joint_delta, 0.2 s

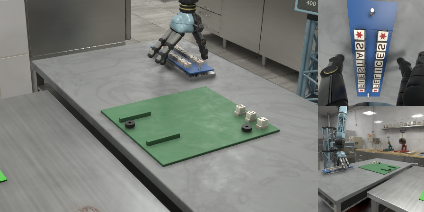R joints 38 44 -13 120 30 17 -53, 425 -417 43, 1 -2 -100, 93 -38 2, 152, tips 0 -90 177, 30 125 157, 0 88 178, -30 125 157. Torso joints 654. Camera 1883 733 702, -68 -60 -42, -66 75 2

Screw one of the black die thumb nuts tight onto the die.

R483476481505487525510486t500510499i500500500m500490500r500499500
